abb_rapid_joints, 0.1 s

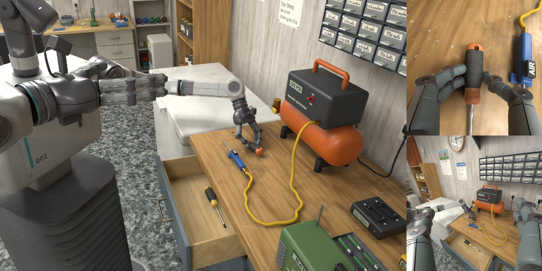R joints 71 54 -19 126 122 -53 81, 470 -88 699, 16 98 -7, 99 -16 -1, 126, tips 0 -75 146, 12 74 147, -12 74 147. L joints -9 61 23 89 -85 68 -142, 529 517 216, 51 -41 -76, -57 -82 5, 24, tips 0 19 145, 12 -21 146, -12 -22 146. Torso joints 240. Camera 816 -478 895, -38 75 -53, 89 45 0
T_ROB_R: MoveAbsJ [71.0,53.7,-19.3,125.6,121.8,-52.9,81.3], vmax, fine, tool0;
T_ROB_R: g_MoveTo 126.1;
T_ROB_R: Set_thumb [0.0,-74.9,145.6];
T_ROB_R: Set_index [11.5,73.6,146.7];
T_ROB_R: Set_middle [-11.5,73.6,146.7];
T_ROB_L: MoveAbsJ [-8.8,60.5,23.0,89.0,-85.4,68.0,-141.5], vmax, fine, tool0;
T_ROB_L: g_MoveTo 23.6;
T_ROB_L: Set_thumb [0.0,19.3,144.7];
T_ROB_L: Set_index [11.5,-20.7,146.2];
T_ROB_L: Set_middle [-11.5,-22.1,146.5];
Set_torso [239.6];

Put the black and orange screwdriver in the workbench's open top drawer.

T_ROB_L: MoveAbsJ [-7.3,62.4,22.7,89.9,-84.9,68.8,-139.1], vmax, fine, tool0;
T_ROB_L: g_MoveTo 9.1;
T_ROB_L: Set_thumb [0.0,-3.2,135.0];
T_ROB_L: Set_index [11.5,-3.7,140.3];
T_ROB_L: Set_middle [-11.5,-3.1,139.4];
